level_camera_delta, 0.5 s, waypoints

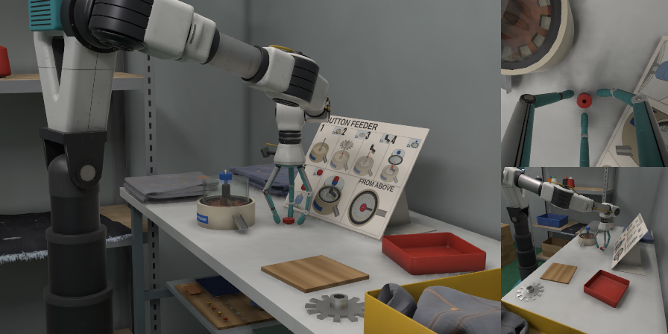R 102 453 1776, 0 100 0, 93 0 36, 53, tips 0 -31 199, 30 17 199, -29 17 199. Base. Camera 467, 0 17 98, 100 0 0

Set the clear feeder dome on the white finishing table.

R486367501500542500494t500501501i496498500m503498500
